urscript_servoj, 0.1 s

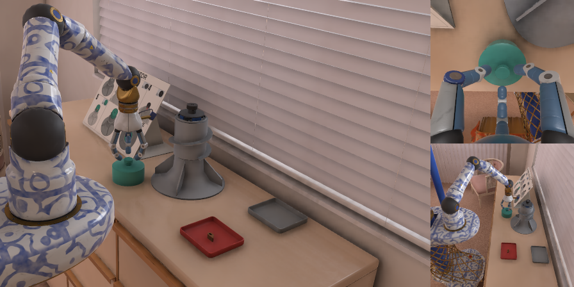R joints -71 54 -45 95 47 51 125, 444 319 89, 0 0 -100, -48 -88 0, 45, tips 0 -30 146, 27 16 146, -26 15 146. Torso joints 533. Base. Camera -245 -929 741, 59 71 -39, 78 -62 7
servoj([-1.2371, 0.9449, -0.7920, 1.6625, 0.8266, 0.8986, 2.1812])
rq_move(175)
set_thumb([0.000, -0.030, 0.146])
set_index([0.027, 0.016, 0.146])
set_middle([-0.026, 0.015, 0.146])
set_torso([0.533])
set_base([0.000, 0.000, 0.0000])

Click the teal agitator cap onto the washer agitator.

servoj([-1.2215, 0.9697, -0.7688, 1.6620, 0.8461, 0.8699, 2.1675])
rq_move(186)
set_thumb([0.000, -0.026, 0.146])
set_index([0.024, 0.014, 0.146])
set_middle([-0.022, 0.013, 0.146])
